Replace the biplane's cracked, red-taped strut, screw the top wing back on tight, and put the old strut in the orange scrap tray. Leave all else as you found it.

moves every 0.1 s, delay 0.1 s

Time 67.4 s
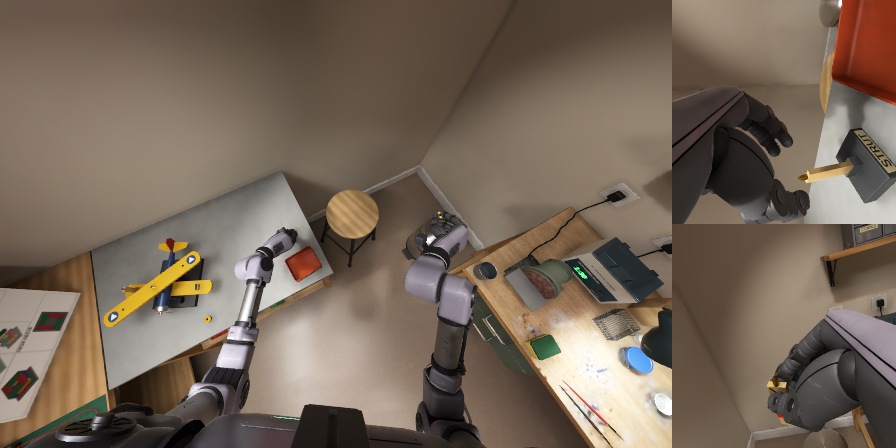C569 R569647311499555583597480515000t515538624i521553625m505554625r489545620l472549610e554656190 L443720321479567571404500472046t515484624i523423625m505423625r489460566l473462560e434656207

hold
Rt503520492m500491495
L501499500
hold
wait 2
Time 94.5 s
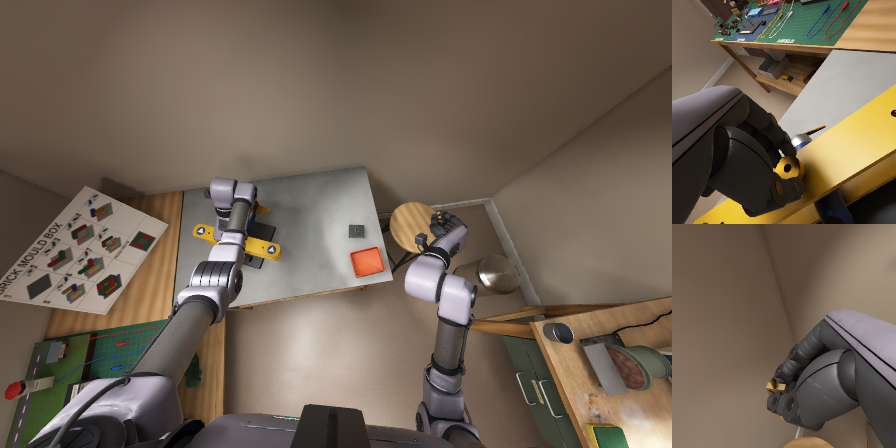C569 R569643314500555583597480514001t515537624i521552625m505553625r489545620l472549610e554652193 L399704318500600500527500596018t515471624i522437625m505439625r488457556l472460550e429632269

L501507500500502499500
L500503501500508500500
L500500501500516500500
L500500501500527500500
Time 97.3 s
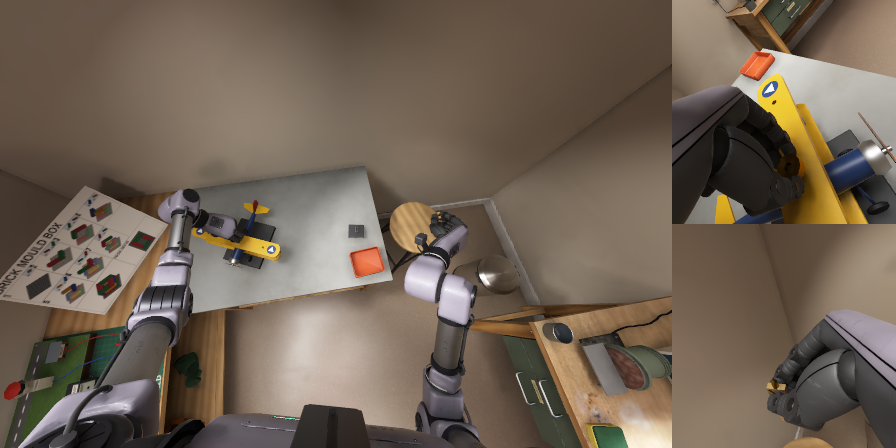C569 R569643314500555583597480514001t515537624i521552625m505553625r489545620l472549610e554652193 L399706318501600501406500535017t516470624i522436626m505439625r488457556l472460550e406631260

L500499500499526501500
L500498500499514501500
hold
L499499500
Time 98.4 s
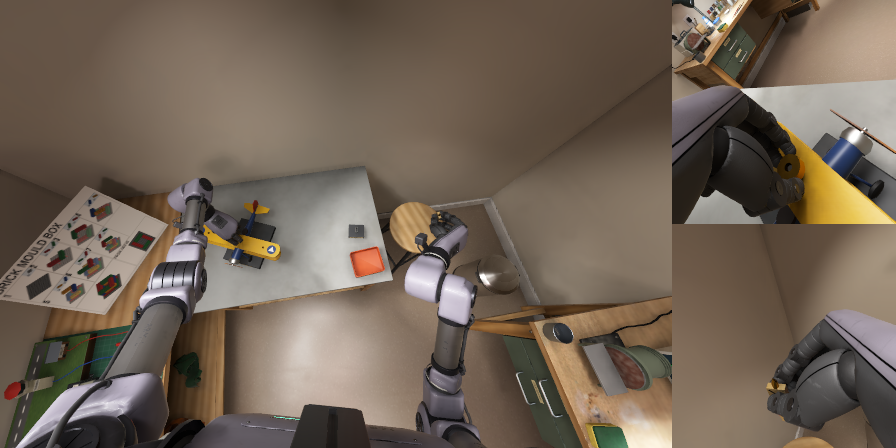C569 R569643314500555583597480514001t515537624i521552625m505553625r489545620l472549610e554652193 L399705318500600500417500555021t515472624i522434626m505437625r488457556l472460550e410628267

L499499499500484500500t500502500i500498500m500498500
L499500499500468500500t500506500i501493499m500492499r500501502l500501502
L500501499500453500500t500506500m500490499r500502506l500501504
L500500498500445500500t500504500i500496500m500493500r500503507l500501505
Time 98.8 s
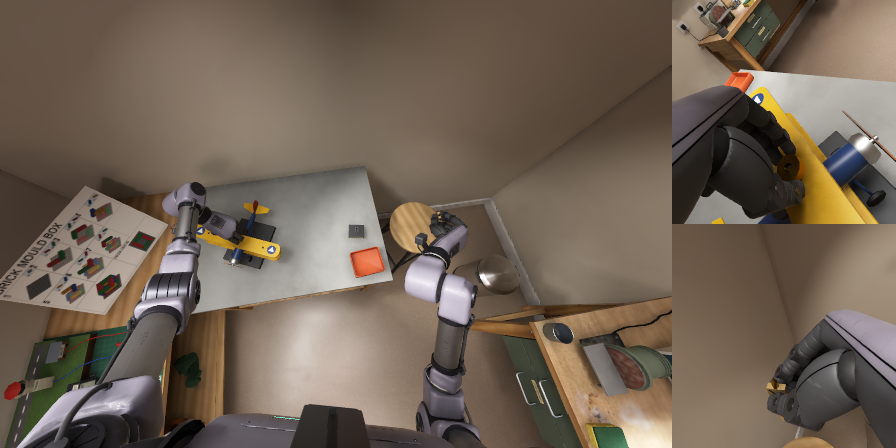C569 R569643314500555583597480514001t515537624i521552625m505553625r489545620l472549610e554652193 L399705318499600500403499523030t515476624i523430625m505432625r488458557l472460552e402634253

L502500499501443499500t500501500i500499500m500498500r500502506l500501505
L502500500501443499500m500501500r500501504l500501504
L502500500501443499500r500500503l500501503
L502500500501444499500l500501502
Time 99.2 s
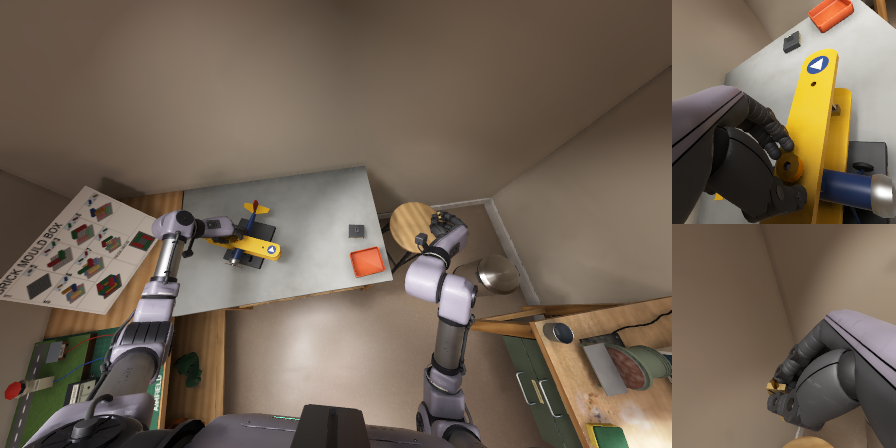C569 R569643314499555583597480514001t515537624i521552625m505553625r489545620l472549610e554652193 L399706318498600499418498443035t515478624i523428625m505427625r489460565l473462558e393638227

L502500500502445499500
L502499501502445499500
L502499501501446500500
L501500502501445501500
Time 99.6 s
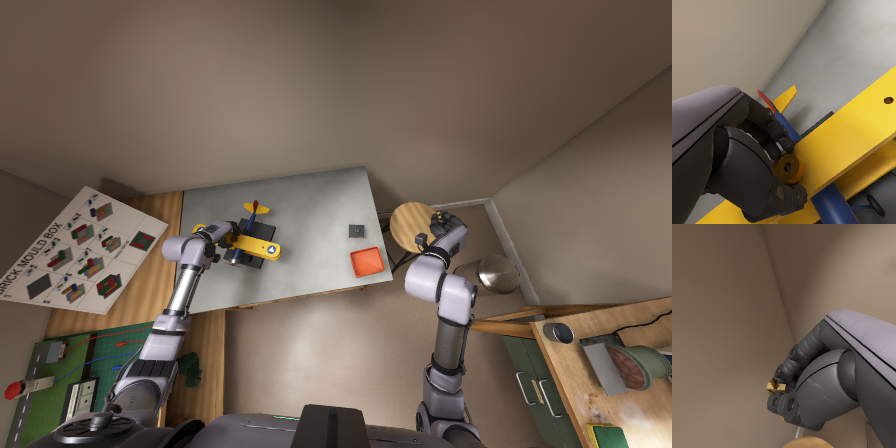C569 R569643314500555583597480514001t515537624i521552625m505553625r489545620l472549610e554652193 L399705318501600499485499401035t515478624i523428625m505428625r489460566l473463559e404645214

L501501501501444501500
L500500501500443501500
L500500502500443501500
L500500502500443501500
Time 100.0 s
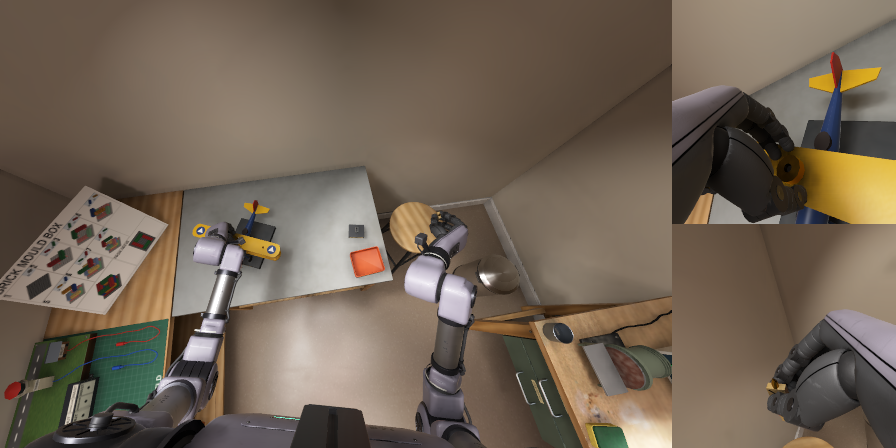C569 R569643314500555583597480514001t515537624i521552625m505553625r489545620l472549610e554652193 L399705318501600500563499422035t515478624i523428625m505428625r489460566l473463559e423651219

L500500501500443501500
L500500501499443501500
L500500501499444501500
L499499500499443501500
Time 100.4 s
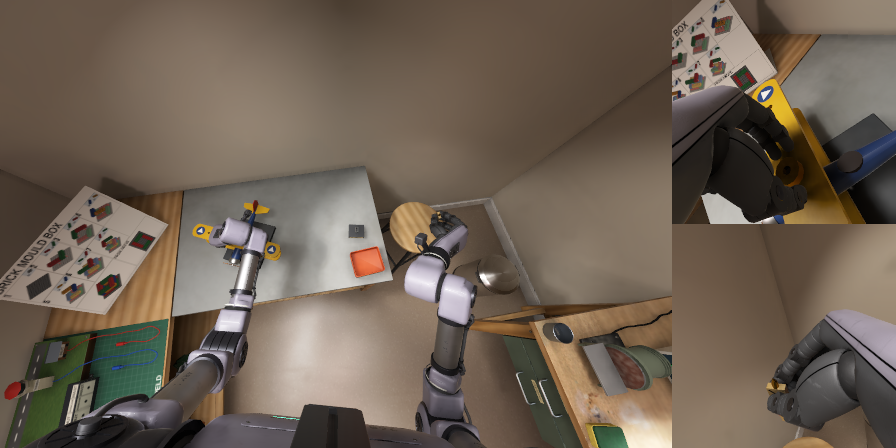C569 R569643314500555583597480514001t515537624i521552625m505553625r489545620l472549610e554652193 L399706318501600501600499495035t515478624i523428625m505428625r489460566l473463559e433649238

L500499500499443500500
L500499500499443500500
L500499500499443500500
L500498499498452500500
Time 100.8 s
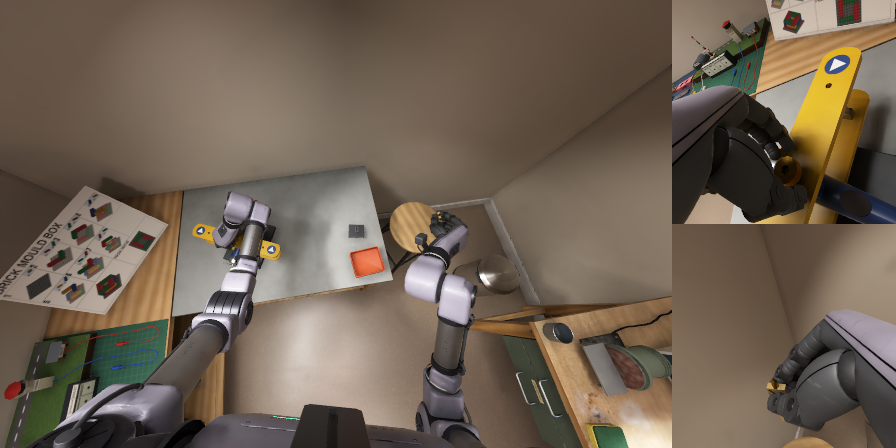C569 R569643314500555583597480514001t515537624i521552625m505553625r489545620l472549610e554652193 L399706318500600502570499571035t515478624i523428625m505428625r489460566l473463559e433639260

L500498499498461500500
L500499499499476500500
hold
hold
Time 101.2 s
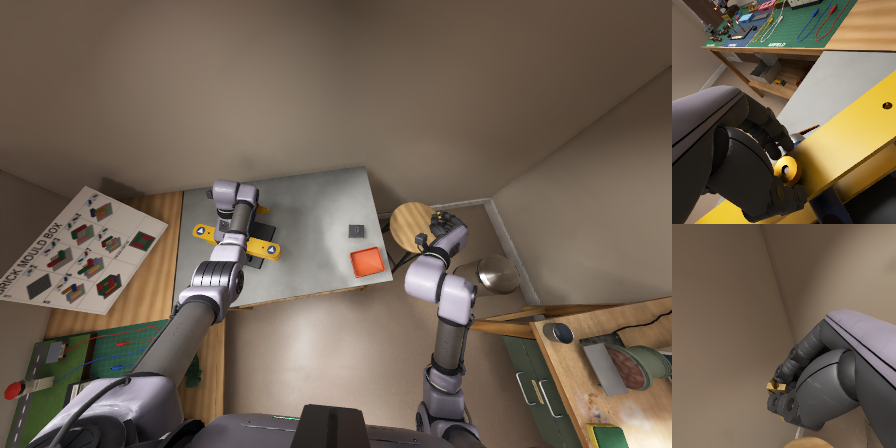C569 R569643314500555583597480514001t515537624i521552625m505553625r489545620l472549610e554652193 L398705318499600501529500596035t515478624i523428625m505428625r489460566l473463559e430632269

hold
hold
Lt500496500i500504500m500504500
L501500500500501500500t500493500i499507500m500507500
Lt500490500i499510500m500510500
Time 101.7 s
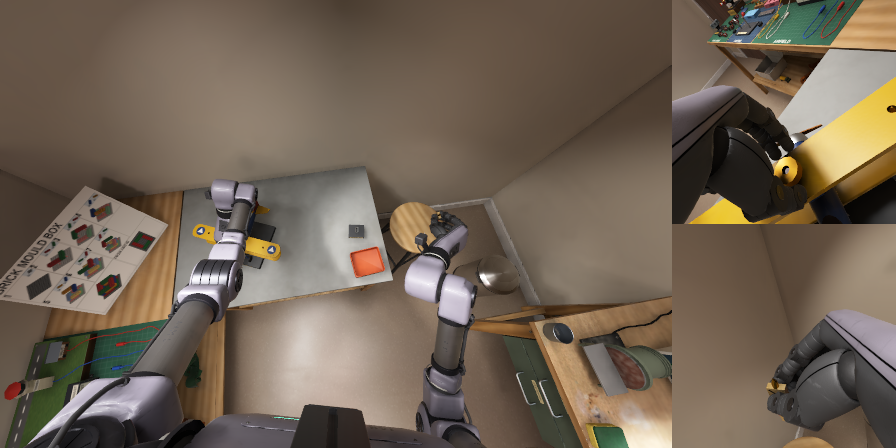C569 R569643314500555583597480514001t515537624i521552625m505553625r489545620l472549610e554652193 L398705318500600500529500596031t515476624i523430625m505430625r489460566l473463559e430632269

L500500500500502500500t500499500i500501500m500501500
L500500500500504500500t501493498i500502499m500502499r500500499l500500499
L500500500500510500500t501486496i500505498m500505497r500500497l500500498
L500500500500519500500t502482494i499508497m500508496l500500497
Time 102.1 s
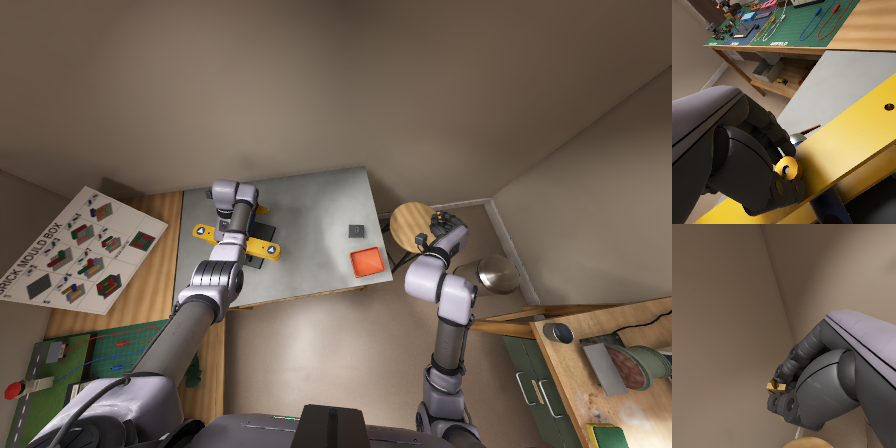C569 R569643314500555583597480514001t515537624i521552625m505553625r489545620l472549610e554652193 L399705318500600500534500594021t515471624i522435625m505435625r489460565l473462558e430633268

L500501500500535500500t501485495i500506498m500507497r500500497
L500501500500550500500t501484495i500507498r500500497l500500498
L501500500500556500500l500500498
L501500499500559500500t501483495m500508498r500500497l500500498
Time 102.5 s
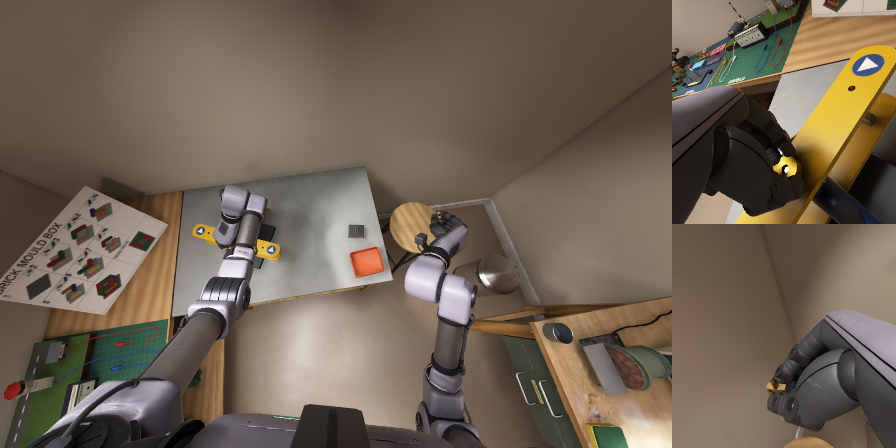C569 R569643314500555583597480514001t515537624i521552625m505553625r489545620l472549610e554652193 L399705318501600500580499560018t516469623i522437624m505435624r489460561l473462555e434644252

L500500499500559501500l500499498
L500500499501560501500i499507498r500499497l500499498
L500500499501559500500
L499500499501558500500
